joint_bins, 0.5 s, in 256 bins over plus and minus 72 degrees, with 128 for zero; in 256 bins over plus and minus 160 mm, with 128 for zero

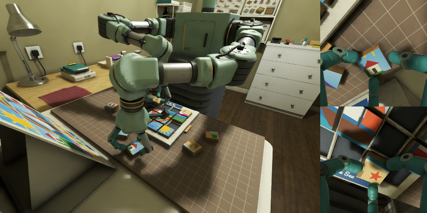R joints 92 16 -103 119 -123 95 -19, 374 -21 42, 0 -2 -100, 6 -100 2, 44, tips 0 -27 132, 28 14 133, -27 14 133. L joints 80 12 -81 54 -136 108 87, 634 105 30, 0 -1 -100, 14 99 -1, 52, tips 0 34 135, 30 -17 135, -30 -17 135. Torso joints 309. Base. Camera 845 359 377, -68 -52 -52, -63 78 4

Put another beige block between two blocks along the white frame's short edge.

127 128 128 128 127 128 128 51 128 128 128 128 128 128 128 128 128 128 128 128 128 128 128 128 82 128 127 128 124 131 125 131 130 126 128 128 128 128
